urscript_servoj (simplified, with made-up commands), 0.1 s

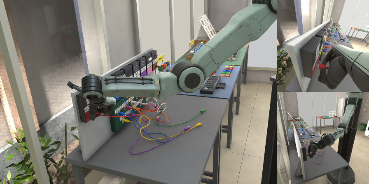R joints 7 47 52 -46 -105 130, 723 -249 1061, 27 -34 -90, -75 -67 3, 3, tips 20 40 128, 24 70 131, 8 54 76, -13 52 67. Torso joints 778. Base. Camera 825 768 1550, -26 -89 -36, -95 31 -8
servoj([0.1150, 0.8199, 0.8992, -0.8015, -1.8317, 2.2718])
rq_move(249)
set_thumb([0.020, 0.040, 0.128])
set_index([0.024, 0.070, 0.131])
set_middle([0.008, 0.054, 0.076])
set_ring([-0.013, 0.052, 0.067])
set_torso([0.778])
set_base([0.000, 0.000, 0.0000])

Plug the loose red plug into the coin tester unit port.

servoj([0.1093, 0.7998, 0.9389, -0.8055, -1.8507, 2.2611])
rq_move(255)
set_thumb([0.024, 0.057, 0.120])
set_index([0.028, 0.053, 0.120])
set_base([0.000, 0.000, 0.0001])
